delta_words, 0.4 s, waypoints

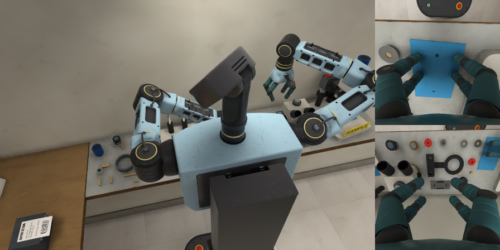R 315 754 847, 0 100 -1, -98 0 -18, 42, tips 19 -29 131, 19 29 131, -19 29 131, -19 -29 131. L 75 1007 741, 0 100 0, -98 0 -20, 50, tips 18 33 131, 19 -33 131, -19 -33 131, -19 33 131. Base. Camera 1875, -6 73 68, 100 8 0

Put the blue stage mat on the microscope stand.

R right 0 open 1i500500500m500500500r500500500 L right 6 down 1 near 31 tipaway 0 close 1t500500500i500500500m500500500r500500500
